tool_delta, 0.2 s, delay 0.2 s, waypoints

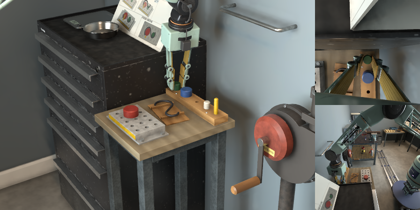R 47 832 1835, -7 98 16, 92 0 38, 33. Camera 858, -1 45 89, 100 3 0

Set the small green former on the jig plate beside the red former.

R500500501500499499490
